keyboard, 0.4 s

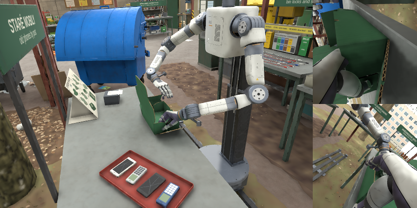R 38 606 1314, 23 90 -38, 46 -45 -77, 96, tips 15 -12 123, 21 106 124, 4 106 125, -12 107 122, -28 104 102. L 0 665 1021, -75 64 -16, 20 0 -98, 0, tips 16 -36 125, 22 -49 125, 5 -48 125, -12 -48 121, -27 -49 110. Base. Camera 1499, -3 45 89, 100 6 0

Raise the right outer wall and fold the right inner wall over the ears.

R> a73 f1 s37 k4 e4 l2
